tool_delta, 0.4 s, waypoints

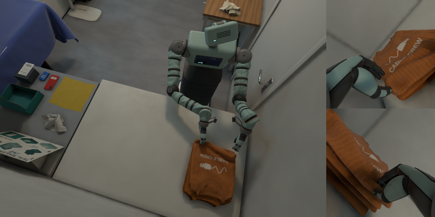R 263 1233 325, -7 92 -37, -16 -38 -91, 3, tips 13 33 103, 18 49 105, 3 49 105. L 443 1133 281, -3 100 -7, 30 8 95, 28, tips 13 -19 105, 18 -60 105, 3 -60 106. Base. Camera 1315, 1 91 42, 100 -1 0

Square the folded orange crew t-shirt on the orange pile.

R502493497500500500497t502520491i499484493m500491496 L500500500500500500499t500500500i500499500m500499500
